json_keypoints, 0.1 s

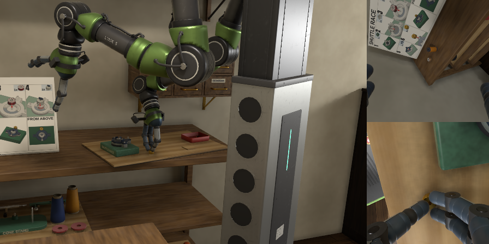R 423 -145 34, 0 0 -100, 94 -34 0, 0, tips 0 -7 144, 12 10 146, -12 10 146. L 451 300 310, 77 0 -64, -64 0 -77, 126, tips 0 75 145, 12 -74 147, -12 -74 147. Base. Camera -605 1052 512, 58 -78 -23, -80 -60 5
{"right": {"points": [422.9, -145.3, 154.5, 413.7, -141.6, 34.5, 432.4, -148.5, 34.5], "thumb": [0.0, -7.0, 144.1], "index": [11.5, 10.2, 146.1], "middle": [-11.5, 9.6, 146.3]}, "left": {"points": [359.0, 300.5, 386.9, 403.9, 300.3, 253.8, 497.9, 300.4, 365.7], "thumb": [0.0, 75.2, 145.4], "index": [11.5, -74.0, 146.6], "middle": [-11.5, -74.0, 146.6]}, "base": [0.0, 0.0, 0.000]}

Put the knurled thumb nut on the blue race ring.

{"right": {"points": [423.0, -144.7, 155.9, 413.7, -141.0, 35.9, 432.4, -147.8, 35.9], "thumb": [0.0, -1.0, 142.1], "index": [11.5, 4.2, 144.1], "middle": [-11.5, 3.6, 144.3]}, "left": {"points": [359.0, 300.4, 387.1, 403.8, 300.2, 254.0, 497.9, 300.3, 365.7], "index": [11.5, -74.1, 146.5], "middle": [-11.5, -74.1, 146.5]}, "base": [-0.1, 0.1, 0.000]}
